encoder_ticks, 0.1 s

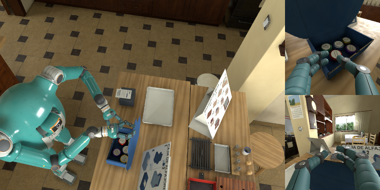R joints 47 -5 -32 94 -23 -42 125, 580 157 1092, 88 47 3, 47 -88 1, 20, tips 0 -19 145, 12 18 146, -12 18 146. L joints 5 48 -17 127 30 -43 107, 450 211 875, 77 -40 -50, -46 -89 0, 20, tips 0 19 145, 12 -18 147, -12 -18 147. Torso joints 484. Base. Camera 793 -366 2356, -17 51 -84, 92 39 5
2579,1987,1678,3114,1786,1573,3470,20,0,-19,145,12,18,146,-12,18,146,2106,2597,1855,3492,2390,1562,3267,20,0,19,145,12,-18,147,-12,-18,147,484,0,0,2048

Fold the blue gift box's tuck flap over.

2538,1983,1664,3143,1767,1570,3468,20,0,-19,146,12,18,146,-12,18,146,2108,2598,1856,3491,2392,1561,3268,20,0,19,145,12,-18,147,-12,-18,146,483,0,0,2048
